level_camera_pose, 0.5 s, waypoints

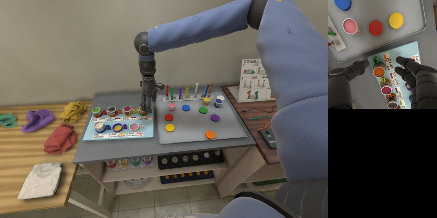R -79 593 607, -1 100 0, -33 0 -94, 69, tips 0 -47 177, 15 45 178, -15 46 178. Base. Head -15 46. Camera 721, 0 72 69, 100 0 0
R480648402499600500467500406069t500500500i500500500m500500500 B500500500 E500500

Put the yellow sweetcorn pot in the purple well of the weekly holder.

R527648418500600500445500416070
